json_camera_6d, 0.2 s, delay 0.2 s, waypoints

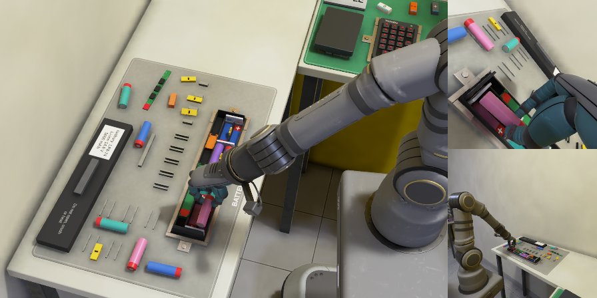R -29 94 1194, 0 57 82, -96 -22 16, 5, tips 13 27 104, 13 51 105, 6 38 53. Base. Camera 1049, 1 -61 -80
{"arm": {"position": [-0.029, 0.094, 1.194], "rotation": [-0.274, 0.791, -0.547, -0.962, -0.224, 0.158], "gripper": 0.005, "thumb": [0.013, 0.027, 0.104], "index": [0.013, 0.051, 0.105], "middle": [0.006, 0.038, 0.053]}, "base": [0.000, 0.000, 0.000]}

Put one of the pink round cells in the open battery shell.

{"arm": {"position": [-0.030, 0.101, 1.203], "rotation": [-0.267, 0.792, -0.548, -0.964, -0.220, 0.152], "gripper": 0.000, "thumb": [0.014, 0.040, 0.100], "index": [0.015, 0.037, 0.100], "middle": [0.006, 0.038, 0.052]}, "base": [0.000, 0.000, 0.000]}
